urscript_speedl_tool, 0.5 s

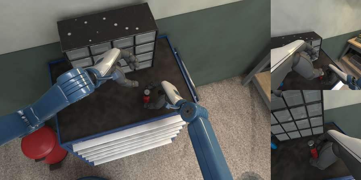R 60 972 411, -68 73 5, 10 3 99, 48, tips 21 32 176, 33 101 178, 9 101 178, -14 57 89, -31 56 81. L -5 727 408, 62 79 4, 5 2 -100, 54, tips 22 -28 176, 34 -104 178, 10 -104 178, -14 -57 94, -31 -56 84. Camera 1968, 0 91 42, 100 0 0

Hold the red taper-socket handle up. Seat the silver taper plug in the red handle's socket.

speedl(in_tool([-0.001, 0.001, -0.037, 0.00, 0.00, 0.00]), a=5) # right
rq_move(165) # right
set_thumb([0.000, 0.000, 0.000]) # right
set_index([0.000, 0.000, 0.000]) # right
set_middle([0.000, 0.000, 0.000]) # right
set_ring([0.000, 0.000, 0.007]) # right
set_little([0.002, -0.004, 0.008]) # right
speedl(in_tool([0.000, -0.001, 0.000, 0.00, 0.00, 0.00]), a=5) # left
rq_move(154) # left
set_thumb([0.000, 0.000, 0.000]) # left
set_index([0.000, 0.000, 0.000]) # left
set_middle([0.000, 0.000, 0.000]) # left
set_ring([0.000, 0.000, 0.000]) # left
set_little([0.000, 0.000, 0.000]) # left
